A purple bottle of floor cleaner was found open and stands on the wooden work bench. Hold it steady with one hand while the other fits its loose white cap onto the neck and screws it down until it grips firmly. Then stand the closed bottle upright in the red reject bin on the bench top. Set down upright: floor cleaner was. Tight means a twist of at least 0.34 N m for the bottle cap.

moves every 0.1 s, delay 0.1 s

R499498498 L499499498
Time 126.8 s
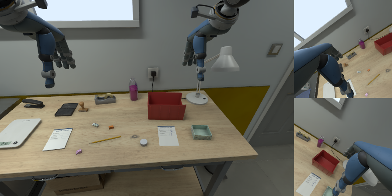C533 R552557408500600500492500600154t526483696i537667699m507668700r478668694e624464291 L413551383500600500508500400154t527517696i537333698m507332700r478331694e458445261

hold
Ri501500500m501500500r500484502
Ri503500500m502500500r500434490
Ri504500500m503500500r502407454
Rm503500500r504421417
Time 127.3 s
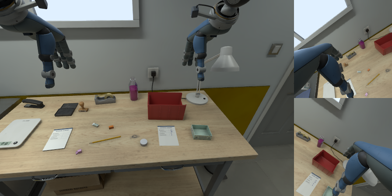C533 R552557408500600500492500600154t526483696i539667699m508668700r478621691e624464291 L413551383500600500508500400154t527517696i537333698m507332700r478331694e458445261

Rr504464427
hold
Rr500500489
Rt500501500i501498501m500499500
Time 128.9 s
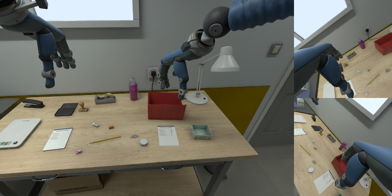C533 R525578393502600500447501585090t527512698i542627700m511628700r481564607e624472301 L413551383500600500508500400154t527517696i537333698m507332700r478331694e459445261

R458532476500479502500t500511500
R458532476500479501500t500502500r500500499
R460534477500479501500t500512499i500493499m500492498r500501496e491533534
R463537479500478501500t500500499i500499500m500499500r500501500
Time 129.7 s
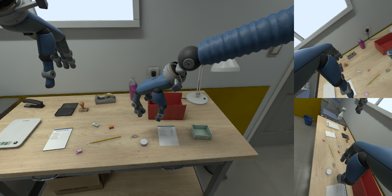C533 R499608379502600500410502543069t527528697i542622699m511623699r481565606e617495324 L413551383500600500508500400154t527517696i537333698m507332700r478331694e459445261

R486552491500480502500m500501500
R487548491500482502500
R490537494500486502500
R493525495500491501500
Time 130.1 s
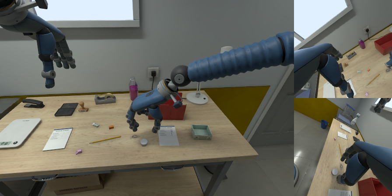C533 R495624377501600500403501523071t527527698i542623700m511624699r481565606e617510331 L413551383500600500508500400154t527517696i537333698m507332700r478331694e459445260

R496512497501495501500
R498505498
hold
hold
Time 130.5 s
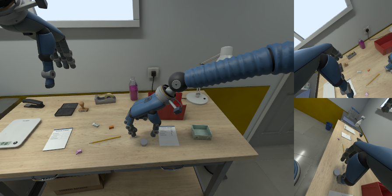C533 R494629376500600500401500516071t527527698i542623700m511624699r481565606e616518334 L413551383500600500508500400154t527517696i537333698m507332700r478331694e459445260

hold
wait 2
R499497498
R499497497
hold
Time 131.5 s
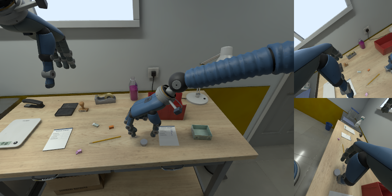C533 R494629376500600500401500517071t527527698i542623700m511624699r481565606e616517334 L413551383500600500508500400154t527517696i537333698m507332700r478331694e459445260

R500516498t500503500i500499500m500499500
R500524497t501513498i499495499m500495498r500500497e496520507
R501528498t500502500i500496500m500496500r500499500
R501528497i500496501m500496501r500500501
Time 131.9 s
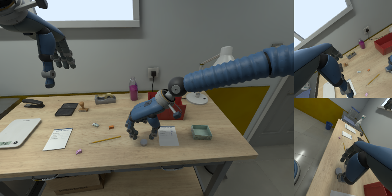C533 R494637375500600500401500517050t527539697i541614699m511615698r481565605e615521336 L413551383500600500508500400154t527517696i537333698m507332700r478331694e459445260

R501523498t499499501i501497500m500497501r500500502
R500517497t500509499i500496499m500496499r500500499
R500510498t500501501i500499500m500499500r501500500
R499504499t500505499i499496500m500496499r500500499
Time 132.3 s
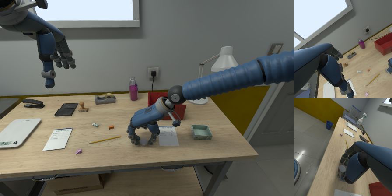C533 R494644375500600500401500517043t527541697i542610699m511611699r481565606e614524337 L413551383500600500508500400154t527517696i537333698m507332700r478331694e459445260

R500501499500500500500t499496501i500501501m500501501r500500501
Ri500501500
hold
Rt500498500i500502500
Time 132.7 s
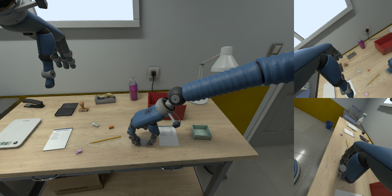C533 R494645375500600500401500517047t526539698i541611700m511612700r482565607e614525337 L413551383500600500508500400154t527517696i537333698m507332700r478331694e459445260

Rt500498500
Rt500504500i500496500m500495500
Rt500512500i500488500m500487500
Ri500488500m500487500
Rt500512500i500488500m500494500
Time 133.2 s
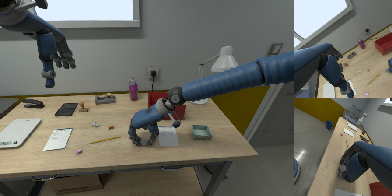C533 R494645375500600500401500517033t526545698i542604700m511603700r482565607e614525337 L413551383500600500508500400154t527517696i537333698m507332700r478331694e459445260

Rt500501500i500499500m500498499
R499500498t501513496i499495498m499493497r500500497
Rt502525492i498490496m499486494r500500495
Rt504535488i498485495m499483493
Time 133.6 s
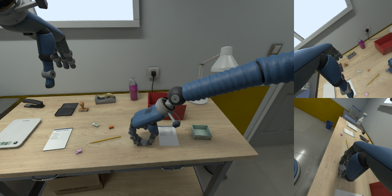C533 R494645375500600500401500517029t526546698i542601700m511601700r482565605e614525337 L413551383500600500508500400154t527517696i537333698m507332700r478331694e459445261

Rt503533489i498485495r500500495
Rt503534489i498483495m499482493r500500495
hold
Rr500501496
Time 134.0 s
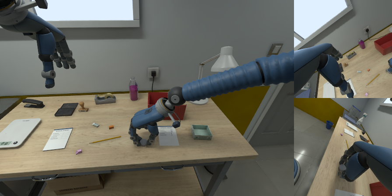C533 R494645375500600500401500517027t527548698i542600700m511601700r482565598e613525337 L413551383500600500508500400154t527517696i537333698m507332700r478331694e459445260

Rr500501496
hold
R500498499r500501496 L500499499t500496501i500504501m500504500r500504500
R500494499500499500500 L502501503501500500500t500489502i500511501m500512500r500512500e491500508
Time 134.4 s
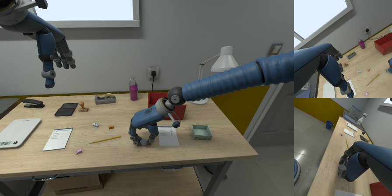C533 R494645375500600500401500517027t527548698i543600700m511601700r482566594e614525337 L413551383500600500508500400154t527517696i537333699m507332700r478332694e459445260

R500487499500498500500r500502497 L506505509503500500500i500512501m500512500r500512500e482497508
R500476499500495500500 L513512521505500500500t500486500i500512500m500512500r500512500e471496511
R502465500500493500500r500502499 L519518531508499501500t500489500i500511500m500512500r500512500e472499519
R507456502500490500500 L526524542510499501500t500490500i500509500m500511500r500510500e474505528
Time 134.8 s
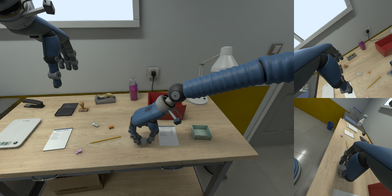C533 R494640375500600500401500513027t527548698i543600700m511601700r482568591e615525337 L416554388500600503508503400128t527502698i537349700m507347699r478347694e454443261

R514451504500489500500 L531528549512499501500i500504500m500505500r500505500
R521449506500488500500 L534530552513499501500r500502500
R524450507499488500500e515504493 L534530552513498501500t500488500i500506500m500502500
R526450508499488499500e511504495 L531528549513497499500t500498500i500501500m500501500r500501500
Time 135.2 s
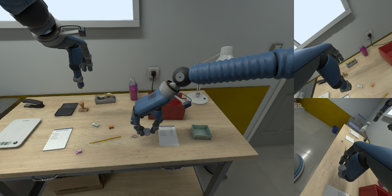C533 R499624377500600501400500499027t527548698i543600700m511601700r482569590e621524333 L426564406498599515509516402114t527495698i537355700m507355699r478354694e446445270

R527450508499488499500 L529526545513495496500t500490500i500507500m500505500
R527451508499488499500 L525523540513490491500t500506500i500498500m499500500
R526450508499488499500 L522519533513486486500m500499500
R526450508499488499500 L520516528512482482500i500496500m500498500
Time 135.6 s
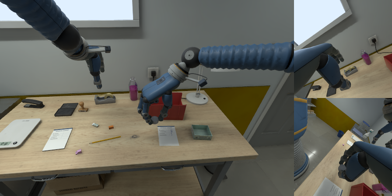C533 R509607380499600501401499484027t527548698i543600700m511601700r482569590e627524329 L437574423500596529519528406106t527490699i537359700m507357700r478355694e430450284

R526449508500487499500e494493502 L520515524511481480500
R523449506501486500500e491493504 L519515523510480479500
R521448505502484500500e488491505 L520516522510479479500
R517446503504483501500e487489505 L520516522510479479500
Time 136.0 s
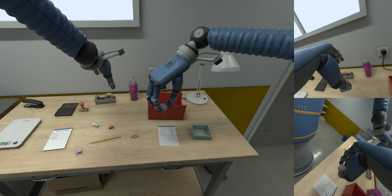C533 R519587383497600503406498466027t527548698i543600700m511601700r482569590e629520327 L446580434514588545552532421112t527494699i537357700m507356699r478355694e418462299

R513444502505481502500e484487506 L520516522510479480500
R511443501506480503500e484488506 L521517524510480480500
R510443501506480503500i496483494e481487507 L524519526511480480500e512548542
R510443501507480503500e480486507 L528523531512480481500e517557545
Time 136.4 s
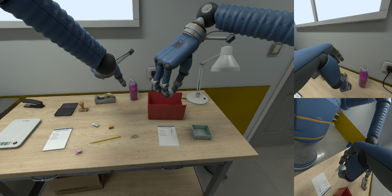C533 R523570385492599508415497447027t527548698i543600700m511601700r482569590e627516327 L453585442520579557575525439112t527494699i537357700m507356699r478355694e421470307

R509445501507480503500e478486508 L531527535514480481500e527565545
R509449500506482503500 L531534536515481482500
R508454500505484502500 L528540533516481483500
R505466499504488501500 L520545525516483484500
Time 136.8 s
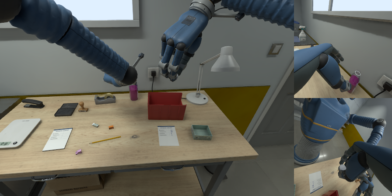C533 R527550386483597514432499427027t527547698i541600700m510600700r482569590e622510327 L465597458519562576594512467112t527494699i537357700m507356699r478355694e432496324

R502476499503492500500 L513545516514485486500
R500487498 L505536508511489489500
L502524503507493493500
L500511501504497497500
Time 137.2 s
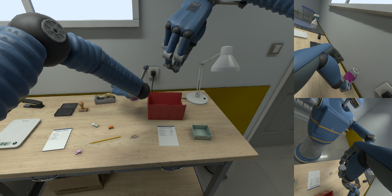C534 R528544386481597515438500422027t527547698i541600700m510600700r482569590e620507327 L468609463514549586599501483112t527494698i537357700m507356699r478355694e440512330

R499499498500500500500 L500504499502499499500
hold
hold
L499499499
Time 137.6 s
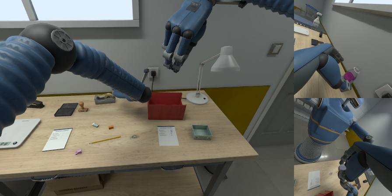C533 R528544386481597515438500422027t527547698i541600700m510600700r482569590e620507328 L468611463513546588599500485112t527494698i537357700m507356699r478355694e442517331

Rt502534489m500483493
hold
hold
hold
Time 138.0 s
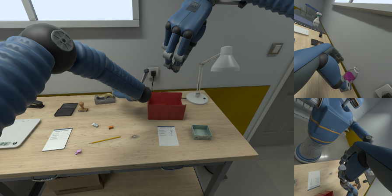C533 R528544386481597515438500422027t526547698i541600700m511600700r482569590e620507328 L468612464513547587599500485112t527494698i537357700m507356699r478355694e442517331

L499497498
R498498498 L498496497
hold
L498497497
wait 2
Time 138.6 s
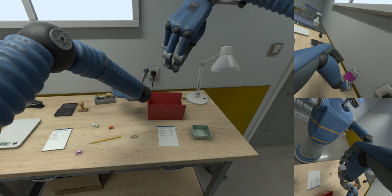C533 R528544386481597515438500422027t526547698i541600700m511600700r482569590e620507328 L468611463513547587599500485112t527494698i537357700m507356699r478355694e441516331

L500501502t500494500i500507500m500508500r500508500
L500504508t500490500i500511500m500512500r500512500
L502511517t500490500i500511500m500512500r500512500
L503516524t499491500i500510500m500505500r500505500
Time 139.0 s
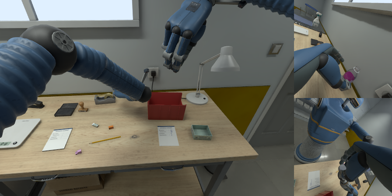C533 R528544386481597515437500422027t526547698i541600700m511600700r482569590e620507328 L468613466513547587599500485093t527486699i537367700m507367700r478366694e442520332

L505521529t499492500i500504500m500505500r500505500
L505521532t500503500i500500499m500501500r500504500
L505521532t501495499i500504499m500505499
L505519529t500499499i500502500m500502500
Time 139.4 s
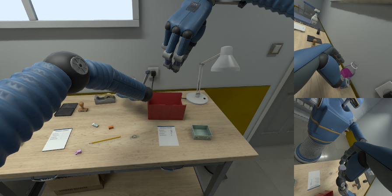C533 R528544386481597515437500422027t526547698i541600700m511600700r482569590e620507328 L470620477513548587599500485086t526482699i537370699m507370700r478371694e446532333

L502515521t500496499
L501509513t500492500i500505500m500503500
Lt500499500i501500500m500500501
Li500499500m500499500
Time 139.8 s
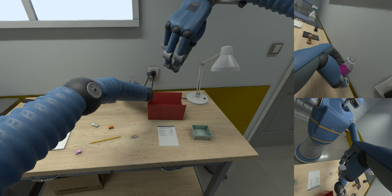C534 R528544386481597515438500422027t526547698i541600700m511600700r482569590e620507327 L472626485513547587599500485075t527475698i537375699m507374699r478371694e451550333

Li500497500
Li500499500
hold
Lt500496500i500504500m500504500r500504500
Lt500495500i500505500m500505500r500505500
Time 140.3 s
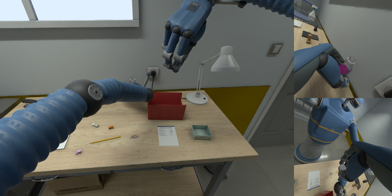C533 R528544386481597515438500422027t526547698i541600700m511600700r482569590e620507327 L472626485513547587599500485079t527477698i537373700m507372700r478371694e452551333

Li500505500m500505500r500505500
Lt500496500i500499500m500505500r500505500
Lt500497500m500505500r500505500
Lt500497500m500505500r500505500
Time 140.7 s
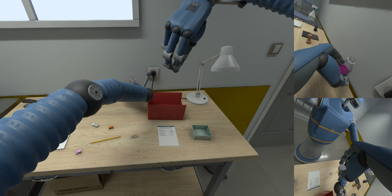C533 R528544386481597515438500422027t526547698i541600700m511600700r482569590e620507327 L472626485513547587599500485069t527472698i537375700m507379700r478378694e452551333

Lt500497500m499500500r500505500
Lt500496500m500499500r500505500
Lt500490499i500506500m500504499r500501500
Lt501478496i500514498m501509498
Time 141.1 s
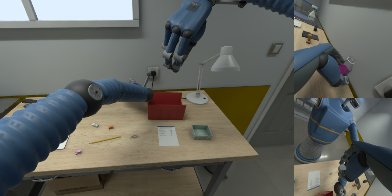C533 R528544386481597515438500422027t526547698i541600700m511600700r482569590e620507327 L472626485513547587599500485067t527470698i537374700m507379700r478384694e452551333

Lt502468493i500519497m501512497
hold
Lt502468493i499519497m500513497r500502500
Li499520497m500514497
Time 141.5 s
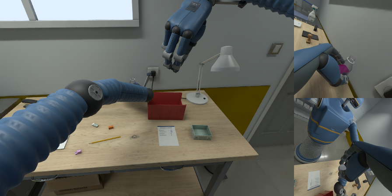C534 R528544386481597515438500422027t526547698i541600700m511600700r482569590e619507327 L472626485513547587599500485061t527466697i537377699m507381700r478383694e452551333

hold
hold
L498493497500501500500
L498487497500503500500
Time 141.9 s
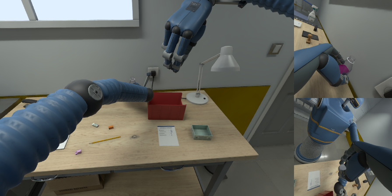C534 R528544386481597515438500422027t526547698i541600700m511600700r482569590e620507327 L472626485513547587599500485060t526466697i537378700m507381700r478385694e452551333

L498474496500506500500
L499460494501510500500
L501446488500513500500
L504439483499515500500
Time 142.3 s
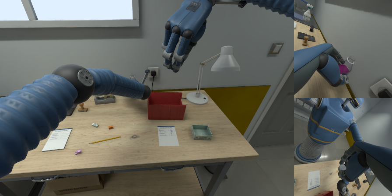C534 R528544385481597515438500422027t526547698i541600700m511600700r482569590e620507327 L472618484520546587597501477060t525466697i537378700m507381700r478385694e447541333

L507433477499515499500t505469493
L510434473498515499500
L514442467499515500500
L516453461499516500500
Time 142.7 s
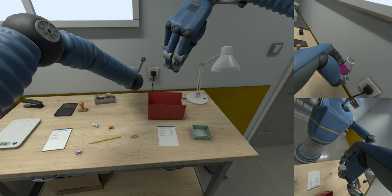C534 R528544385481597515438500422027t526547698i541600700m511600700r482569590e620507327 L476596476536546581592500460060t526466697i537378700m507381700r478385694e436512330

L520469452499516500500
L522481446499516499500
L524491440499516499500
L525496438500516499500
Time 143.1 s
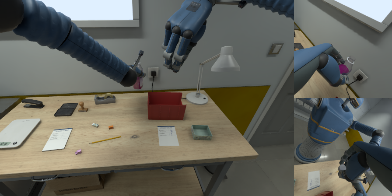C533 R528544386481597515438500422027t526547698i541600700m511600700r482569590e620507328 L485586457551547572581500442060t526466697i537378700m507381700r478385694e424491322

L526497437500517500500
L526498438500517500500
Rt501534488 L527498438499517499500
L529499438499516499500
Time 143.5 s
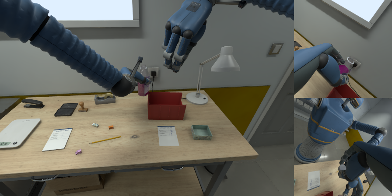C533 R528544386481597515438500422027t526547698i541600700m511601700r482569590e620507328 L495586434564547561569501427060t526466697i537378700m507381700r478385694e415485318

L531500439499516499500
R499499498 L533500442500515499500
R499501498 L537500443499515499500
R499505498 L539501444499515499500
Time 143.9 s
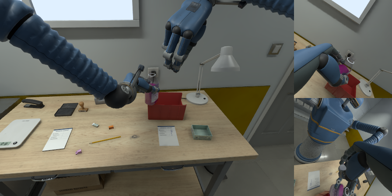C533 R528544386481597515438500422027t525547698i541600699m511601700r482569590e620507328 L506587416572547551557501418060t526466697i537378700m507381700r478385694e411483316

R499511499 L540501445499514499500
R499517499 L540502446500514499500
R499521499 L537502449500513500500
R499521498e499516507 L533502455500512500500t506469493
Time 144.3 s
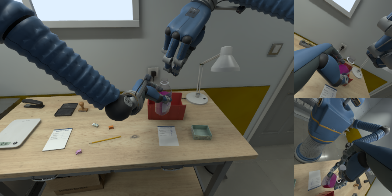C533 R528550386481597515437500422027t525547698i541600699m511601700r482569590e621510328 L522589394580547537541501409060t526466697i537378700m507381700r478385694e412482316

R499516498e498513506 L523500467500509499500
R498510498t503534489e496510506 L516498478500506499500
R498504499 L507498488
hold
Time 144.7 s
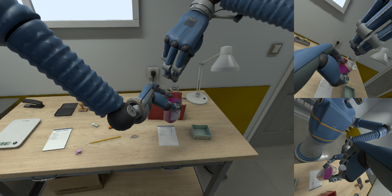C533 R528555386481597515438500422027t525547698i541600699m511601700r482569590e622512329 L528590384583547531534501406060t527466698i537378700m507382700r478385694e414483317

L500497497
L500497498500502499500
hold
L499497499
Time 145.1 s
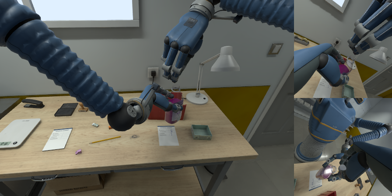C533 R528555386481597515438500422027t525547698i541600699m511601700r482569590e622512329 L529590384583547529533500406060t527466698i537378700m507382700r478385694e414483317

L498497499500500500500
hold
hold
R508504491504500504500
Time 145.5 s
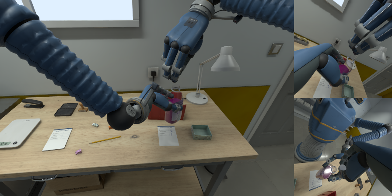C533 R528555386481597515438500422027t525547698i541600699m511601700r482569590e622512329 L529590384583547529533500406060t527466698i537378700m507382700r478385694e413483317

R516510485507500509500
R520514482509500511500
R517512485507500511500 Lt503469493
R508508491504499507500 L499497498
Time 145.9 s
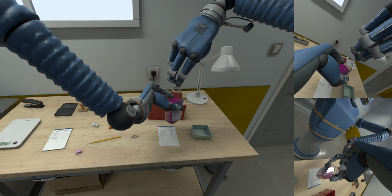C533 R533559382471592525437501422027t525547698i541600699m511601700r482569590e637518320 L529589384583547529533500405060t527466697i537378700m507382700r478385694e413483317

hold
hold
hold
hold
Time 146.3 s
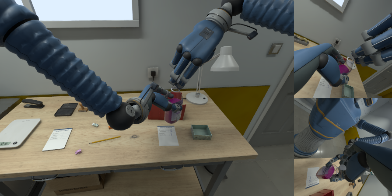C533 R533560382468591526438500422027t525547698i541600699m511601700r482569590e640520319 L528590384583547529533500406060t527466697i537378700m507382700r478385694e412483317

hold
hold
R500498498t504534489
R500498498
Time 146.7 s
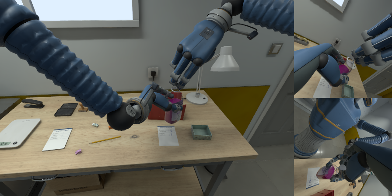C533 R533560382468591525438500422027t525547698i541600699m511601700r482569590e639520319 L529590384583547529533500406060t527466697i537378700m507382700r478385694e413483317

hold
hold
hold
R499499498
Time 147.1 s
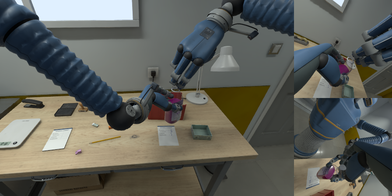C533 R534560382468591525438500422027t526547698i541600699m511601700r482569590e640520319 L529590384583547529533500406060t527466697i537378700m507382700r478385694e413483317

R498501499
R497503499
R496504500
R495503501
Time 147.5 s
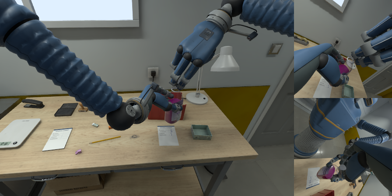C533 R533561382468591525438500422027t526547698i541600699m511601700r482569590e640520319 L529590384583547529533500406060t527466697i537378700m507382700r478385694e413483317

R495501502
R495500501
R495500501499500499500
R493500502495500493500
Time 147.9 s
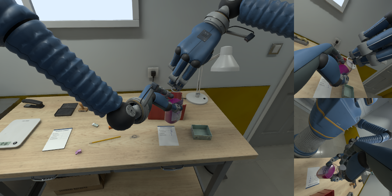C533 R532562383468592525438500422027t526547698i541600699m511601700r482569590e638520320 L529590384583547529533500406060t527466697i537378700m507382700r478385694e413483317

R492500504491500488500
R490499505488500483500
R490501504487501482500e444487531
R492502503487501482500e443490529
